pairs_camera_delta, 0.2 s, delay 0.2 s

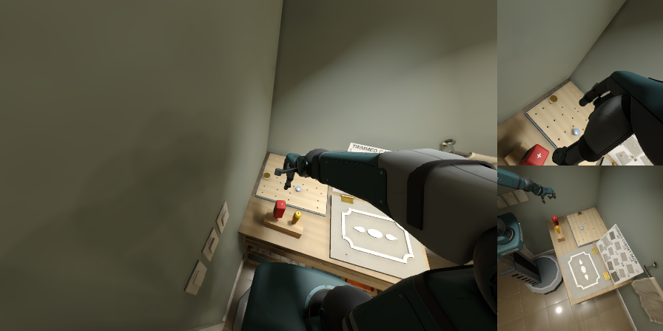R 136 40 678, -14 63 76, 8 -76 65, 50, tips 16 2 124, 16 91 126, 6 43 74. Base. Camera 967, 0 -63 -78

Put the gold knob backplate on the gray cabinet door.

position x=-4 y=-13 z=+80 rotation rx=+0.4 ry=+0.0 rz=-3.0 grip=-22 thumb thumb_x=+0 thumb_y=+14 thumb_z=-10 index index_x=+0 index_y=-12 index_z=-9 middle middle_x=+0 middle_y=+0 middle_z=-1 | base forward=+0 left=+0 turn_left=+0.0
